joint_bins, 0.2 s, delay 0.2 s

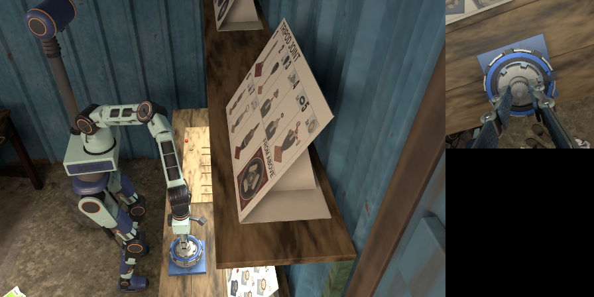R joints 29 66 -49 71 -130 -65 -74, 381 -507 912, 0 0 -100, -13 -99 0, 29. Torso joints 420. Base. Camera 434 -1378 2135, 9 75 -65, 99 -14 -2

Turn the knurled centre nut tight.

124 134 116 127 139 121 209 30 128 128 128 128
